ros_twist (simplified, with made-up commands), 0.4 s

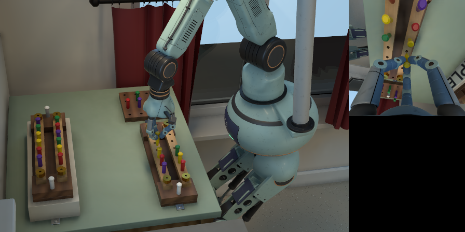R 358 180 115, 0 0 -100, 96 -28 0, 7, tips 0 -11 146, 10 5 146, -10 6 146. Base. Camera 659 1476 1155, -21 -78 -59, -97 22 5

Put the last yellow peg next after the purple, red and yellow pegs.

twist: {linear: {x: -0.001, y: -0.002, z: -0.023}, angular: {x: 0.00, y: 0.00, z: 0.00}}
gripper: {position: 0.000}
thumb: {thumb_x: 0.000, thumb_y: 0.000, thumb_z: 0.000}
index: {index_x: 0.000, index_y: 0.000, index_z: 0.000}
middle: {middle_x: 0.000, middle_y: 0.000, middle_z: 0.000}
cmd_vel: {linear: {x: 0.000, y: 0.000}, angular: {z: 0.000}}
